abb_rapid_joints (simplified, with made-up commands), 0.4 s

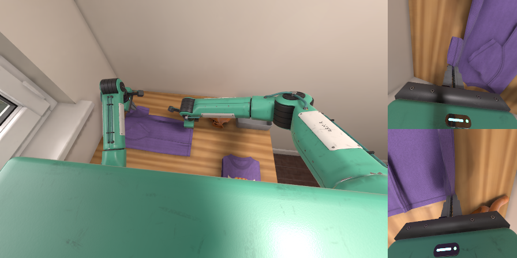R joints 66 5 -104 78 -126 68 -5, 568 72 47, 24 0 -97, 97 0 24, 3. L joints 16 9 11 98 8 -100 -100, 595 384 113, 27 0 -96, -96 -1 -27, 4. Torso joints 790. Base. Head 6 60. Camera 123 9 764, 49 5 -87, 10 -99 0
T_ROB_R: MoveAbsJ [66.1,5.1,-104.4,78.2,-126.4,68.2,-5.0], v10, fine, tool0;
T_ROB_R: g_MoveTo 3.5;
T_ROB_L: MoveAbsJ [16.0,8.9,11.3,97.8,8.5,-99.6,-99.7], v10, fine, tool0;
T_ROB_L: g_MoveTo 3.9;
Set_torso [790.3];
Set_base [0.0,0.0,0.0];
Set_head [5.9,59.9];

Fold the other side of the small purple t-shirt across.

T_ROB_R: MoveAbsJ [65.8,5.9,-106.6,83.0,-134.4,68.9,2.3], v50, fine, tool0;
T_ROB_R: g_MoveTo 0.0;
T_ROB_L: MoveAbsJ [7.7,7.5,14.2,107.4,10.2,-95.5,-100.9], v150, fine, tool0;
T_ROB_L: g_MoveTo 5.8;
Set_torso [791.6];
Set_base [0.1,0.1,0.0];
